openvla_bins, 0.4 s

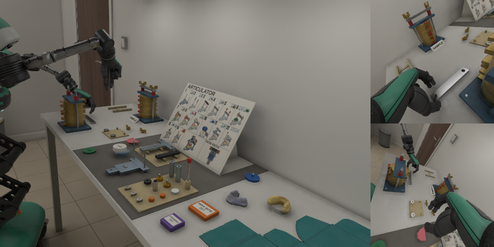R -329 -160 1242, -7 95 32, -2 -32 95, 32, tips 15 23 125, 24 70 126, 6 70 125, -10 40 66, -22 39 59. L -563 -67 1650, 3 100 8, -93 6 -36, 42, tips 15 -18 124, 23 -75 125, 6 -75 125, -10 -40 66, -21 -39 60. Base. Camera 513, 6 -95 -31

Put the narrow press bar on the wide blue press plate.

128 128 128 128 128 128 86 128 128 128 128 128 128 128 128 128 128 128 128 128 128 128 127 139 132 128 128 128 111 128 128 128 128 128 128 128 128 128 128 128 128 128 128 128 128 128 128
